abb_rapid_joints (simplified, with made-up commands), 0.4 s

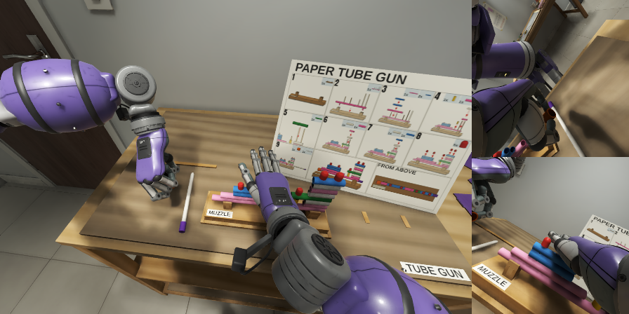R joints 68 23 -75 132 -8 -74 63, 410 108 57, 35 34 -87, 78 41 47, 30, tips 56 103 74, 27 143 97, 4 154 102, -18 145 98. L joints 95 84 -73 117 122 -90 -136, 328 284 73, 21 -32 -92, 93 36 8, 7, tips 18 -31 106, 18 -61 108, 7 -45 63, -10 -43 56. Torso joints 374. Base. Head 28 46. Camera 174 38 434, 61 33 -72, 47 -88 0
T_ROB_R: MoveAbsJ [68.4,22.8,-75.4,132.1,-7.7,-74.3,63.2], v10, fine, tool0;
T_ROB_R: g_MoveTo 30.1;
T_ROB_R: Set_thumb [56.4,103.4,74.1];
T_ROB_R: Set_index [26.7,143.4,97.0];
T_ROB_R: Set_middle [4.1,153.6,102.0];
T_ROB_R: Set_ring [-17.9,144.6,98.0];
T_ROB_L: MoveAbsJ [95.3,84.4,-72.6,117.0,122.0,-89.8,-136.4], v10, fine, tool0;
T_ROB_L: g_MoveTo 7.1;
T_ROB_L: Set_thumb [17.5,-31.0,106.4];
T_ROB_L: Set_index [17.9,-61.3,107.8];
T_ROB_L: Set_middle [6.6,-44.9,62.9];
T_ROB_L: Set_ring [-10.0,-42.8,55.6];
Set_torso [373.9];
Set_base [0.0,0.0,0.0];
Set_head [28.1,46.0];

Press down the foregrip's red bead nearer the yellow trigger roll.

T_ROB_R: MoveAbsJ [67.4,23.2,-76.1,130.9,-9.0,-72.6,63.6], v30, fine, tool0;
T_ROB_R: g_MoveTo 29.7;
T_ROB_R: Set_thumb [55.1,103.8,74.1];
T_ROB_R: Set_index [26.9,142.6,97.5];
T_ROB_R: Set_middle [4.3,153.0,102.5];
T_ROB_R: Set_ring [-17.9,144.7,97.9];
T_ROB_L: MoveAbsJ [95.3,84.3,-72.6,116.8,122.0,-89.9,-136.5], v10, fine, tool0;
T_ROB_L: g_MoveTo 0.0;
T_ROB_L: Set_thumb [16.9,-35.0,103.9];
T_ROB_L: Set_index [19.1,-54.5,104.6];
T_ROB_L: Set_middle [6.6,-44.9,62.8];
T_ROB_L: Set_ring [-10.0,-42.8,55.5];
Set_head [27.9,46.0];
